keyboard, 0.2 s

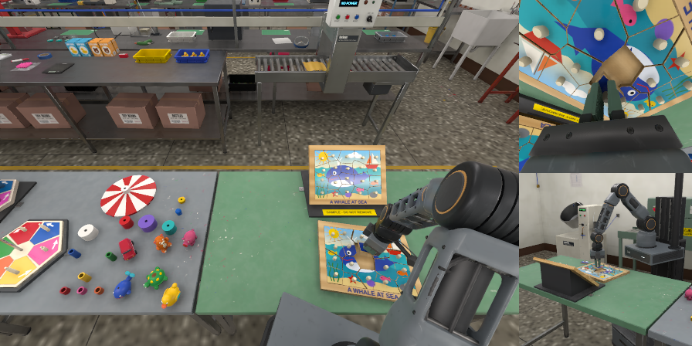R 386 714 310, 0 100 0, -71 0 -70, 11. Base. Camera 776, 0 74 68, 100 0 0

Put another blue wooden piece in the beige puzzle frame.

> x11
